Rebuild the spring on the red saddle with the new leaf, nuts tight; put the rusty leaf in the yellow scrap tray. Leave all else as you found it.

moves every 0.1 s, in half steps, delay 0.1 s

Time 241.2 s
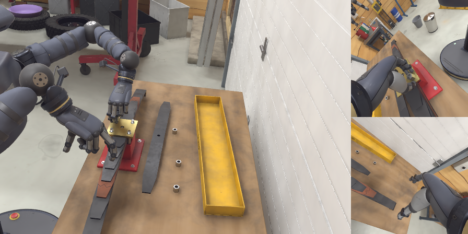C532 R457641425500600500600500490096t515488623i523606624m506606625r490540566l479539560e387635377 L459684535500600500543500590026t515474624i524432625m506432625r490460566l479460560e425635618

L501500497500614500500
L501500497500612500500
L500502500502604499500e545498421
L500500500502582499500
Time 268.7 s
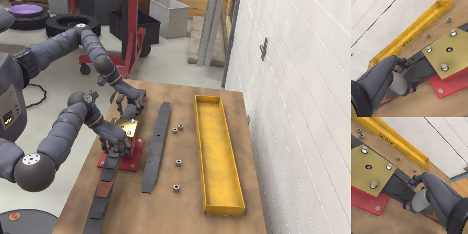C532 R464693493502600504600499492043t515517624i523575625m506575625r490540562l479539556e427649412 L469693557501600496400502508043t515482624i524424625m506425625r490460562l479461556e407642634

R500498500r500500497l500500498 L500498500r500500497l500500498
R500496500l500500498 L500496500
R500494500r500501497l500500498 L500494500r500499497l500499498
R500492500 L500490500
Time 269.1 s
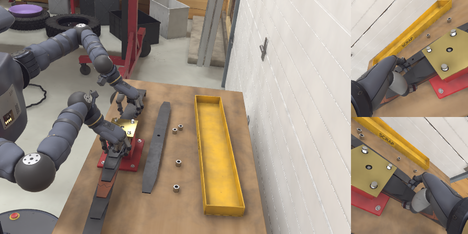C532 R464692493501600504600499492043t515517624i523575625m506575625r491540558l479539553e427649412 L469693557501600496400501508043t515482624i523424625m506425625r491460559l479460553e407642634

R500488500 L500488500
R499484498r499501499l500501499 L500484500r499499499l500499498
R497480499501500497500 L498480501
R497476499 L497476499
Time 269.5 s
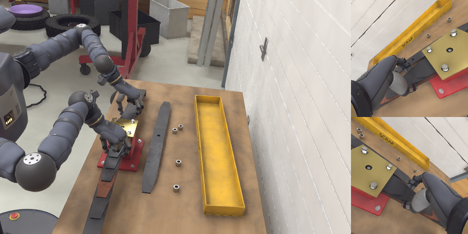C532 R464692493501600504600499492043t515517624i523575625m506574625r490541557l479540552e427648412 L469692557501600496400501508043t516483624i523425625m506426625r490459557l479459552e407642634

R497476499r500501499l500501499 L497476499t504452480i498525493m500523491r500498499
R497472499 L497472499
R497474499 L497474499
R497478499 L497478499
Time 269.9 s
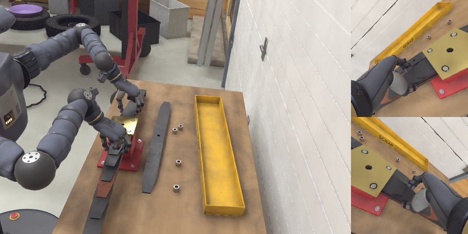C532 R464688493502600504600499492043t515517625i523575625m506574625r490542556l478541551e427647412 L469688557501600496400501508043t515483624i524425625m507425625r490457556l478459551e407641634

hold
hold
hold
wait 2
L493490499
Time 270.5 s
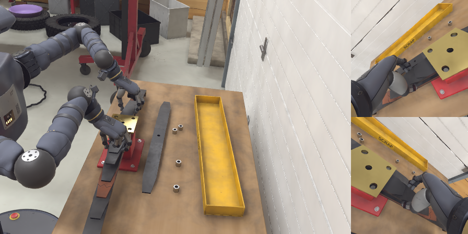C532 R464687493502600504600499492043t515517625i523575625m506574625r490542556l478541551e427646412 L469687557501600496400502508043t515483624i524425625m507425625r490457556l478459551e407640634

R493490499
hold
L495490498
hold
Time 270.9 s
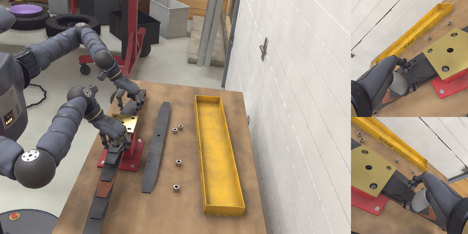C532 R464687492502600504600499492043t515517625i523575625m506574625r490542556l478541551e427646412 L469687557501600496400501508043t515483624i524425625m507425625r490457556l478459551e407641634

hold
R496484500 L496484500
R496476500t504548480m500477492r500501500l500501500 L496476500
R497468499 L497468499
R500466496 L498464496
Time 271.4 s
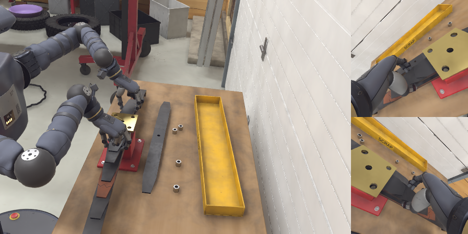C532 R464684492502600504600498492043t515517624i523575625m506574625r490543556l478542551e427645412 L469685557501600496400501508043t515483624i524425625m507425625r490457556l478459551e407640634

R509470491 L509468491
R520476486 L520478486
R536486477 L536486477e532482475
R550490470 L549490468e543480465
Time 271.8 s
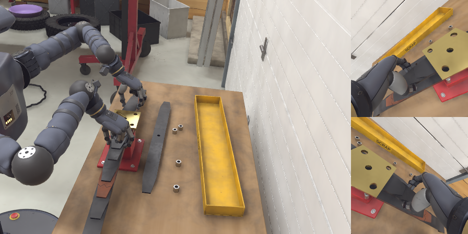C532 R469681490502600504600498492043t515517624i523575625m507574626r490543556l478542551e426643411 L473681554501600496400501508043t516483624i524424625m507425625r490457556l478459551e411637631

R562492462 L560490463e550482457
R567490459 L565490460e553490453
R569490458 L569490458e553490449
R569490458 L569490458e551490445
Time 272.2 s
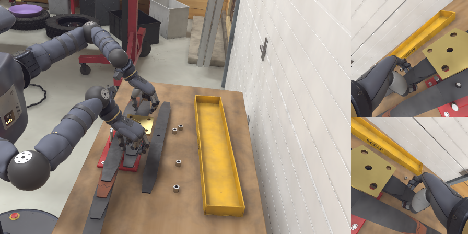C532 R483681482501600504600499492043t515517624i523575625m507574626r490543556l478542551e424645408 L488682546500600496400501508043t516483624i524424625m507425625r490457556l478459551e422635621

R569494458 L567492459e548492444
R570498460499498498500 L567498459e545498443
R570512460 L567514459499500498500e544506442
R568528461 L567528459e544514440
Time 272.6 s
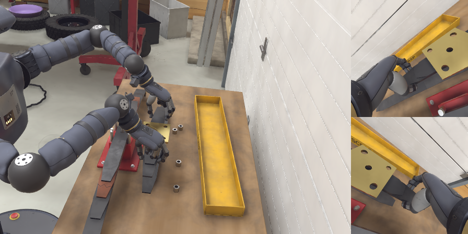C532 R499684473501600503600499493043t515517624i523575625m507574626r490543556l478542551e425647409 L504684538500600496400501508043t516483624i524424625m507425625r490457556l478459551e432635609

R566542462 L566542462e543522438
R564550463 L564550463501500497500e540532437
R554554468 L554556468e534534443
R541554475 L541556475e524530454
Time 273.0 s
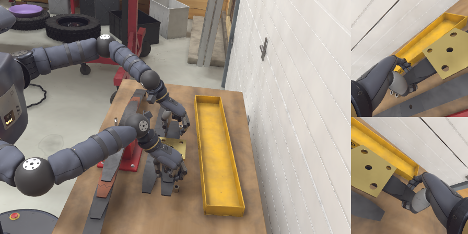C532 R514696465501600503600499493043t515517624i523575625m507574626r490543556l478542551e427653412 L518696529500600497400500507043t516483624i524424625m507425625r490457556l478459551e441641596

R524554486501498497500 L524554486e516532470
R512550492 L512550492498500496500e511532481
R501540497 L501542497e506522490
R496526500 L496528500499500498500
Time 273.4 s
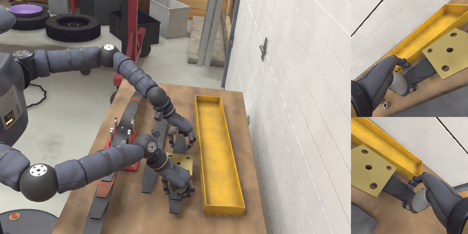C532 R519710462501600503600499493043t515517624i523575625m507574626r490543556l478542551e427660414 L523710527501600496400501507043t516483624i524424625m507425625r490457556l478459551e443647590

R495512503 L494512501
R494504501 L494504501
R494500501 L496500500m498523492
R494498501 L494500501
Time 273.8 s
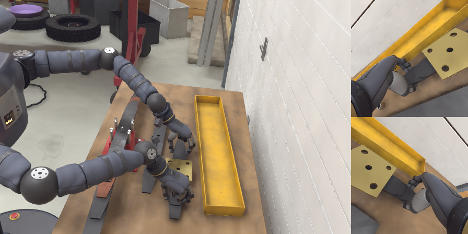C532 R518713462502600504600498493043t515517624i523575625m507575626r490543556l478542551e427661414 L522714527501600496400502507043t515483624i524424625m506425625r490457556l478459551e443649590

R494500501
hold
L496498502
hold
R496506500t503537488i499480495m499481493 L496506502t503462488i498519496m500518495
Rt501513498i500493499m499493498 Lt501487498i500507499m500506499
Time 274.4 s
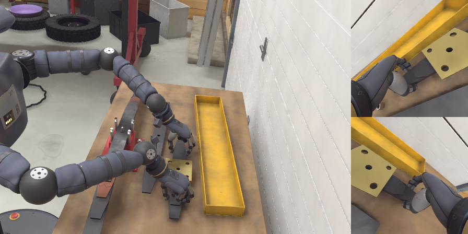C532 R518714462503600504600498493043t515517624i523575625m507575626r490543556l478542551e427662414 L522714527502600496400502507043t515482624i524424625m505425625r490457556l478459551e443650590

Rt500499500i500501500m500501500 L496504502t500501500i500499500m500499500
Rt500498500i499502500m500502500 Lt500502500i500498500m500498500
Rt500497500i499503500m501502500 Lt500503500i500497500m500497500
Rt500496500i500503500m500503500 Lt500504500i500497500m500497500
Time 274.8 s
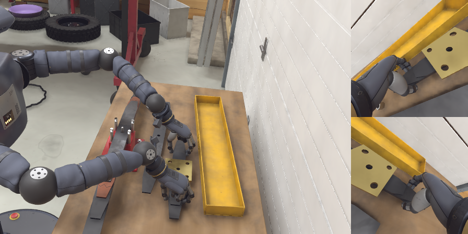C532 R518714463502600504600498493049t515515624i523579626m506578626r490543556l478542551e427662414 L522714527502600496400502507049t515485624i524420625m505422626r490457556l478459551e443650590

Rt500490500i500511500m500510500r500498503l501498502 Lt500511500i500489500m500490500r500502504l500500503
R500494500t500493500i501509500m500511499r500498506l500499503 L500492500t500507500i500491500m501491500r500501503l500501503
R500482500t500496500i501505500m500505500r500499504l500499504 L500482500t500504500i500496500m501496500r500502507l501502506
R500462500t500501500i501497500m500499500r500500503l500499503 L500464500t500499500i500503500l500501504
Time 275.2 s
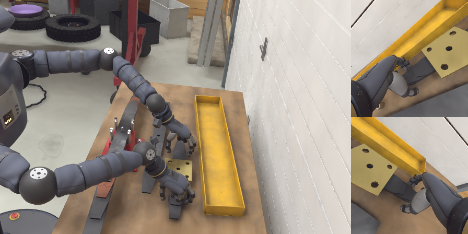C532 R518712463502600504600498493066t515507624i524588626m506588626r490541561l478541555e427661414 L522712527501600496400502507065t515493625i524412626m506413626r490459562l479460555e443650590

R496442502t500501500m500497500r500500502l501498504 L496444502r500500504l500500503
R482424509t500501500 L484424508r500500502l500500502e488458522
R465412520r500500502l501499503 L466414517r500500502e481450537
R439412535r500500502 L439412531e469454558
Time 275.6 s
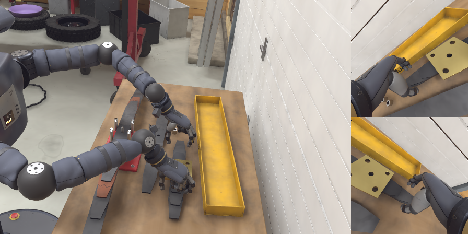C532 R514698465502600504600498493062t515508624i524585626m506586625r490541563l479539558e427654412 L519699529502600496400502507062t515492625i524415626m506414626r490459565l478460558e441642595

R414422548500502500500r500500502 L417422544l500500501e456458576
R397448559r500500502 L398446556r500500501e445470586
R390472562 L389470561e436484591
R387490564r500499501 L388488561501502502500e431498589
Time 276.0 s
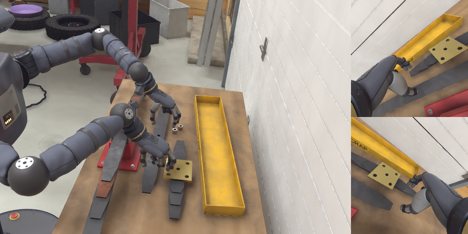C532 R494686476503600504600497493062t515508624i524585626m506585625r490541565l479538559e424648408 L499687539502600496400503507062t515492625i524415626m506414626r490459566l478460559e430636612

R387498564 L388498561e426506584
R390500562499502503500 L390502558l501501501e424510576
R399500558 L399502553
R419502548 L421502542
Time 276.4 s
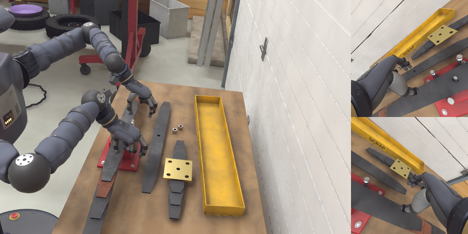C532 R471686489503600503600497492062t515508624i524585626m506585625r490540566l479538559e426647410 L476686552502600496400503508062t515492625i524415626m506414626r490459566l479461560e414638629

R443504533 L445502528
R469510518 L471508514
R488516506 L489518505
R496530502 L498530501
